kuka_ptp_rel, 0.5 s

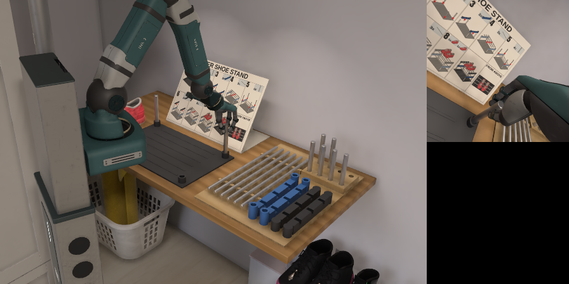R joints -10 30 133 -24 1, 515 97 128, 6 2 -100, 98 16 6, 5, tips 15 36 124, 25 56 126, 6 56 125. Torso joints 698. Base. Camera -290 -1240 929, 43 76 -48, 88 -48 2

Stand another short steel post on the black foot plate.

GRIP(10.2)
SET_thumb({thumb_x -3.0, thumb_y -20.1, thumb_z 6.1})
SET_index({index_x 3.9, index_y 17.7, index_z 5.4})
SET_middle({middle_x -0.1, middle_y 10.2, middle_z 3.0})
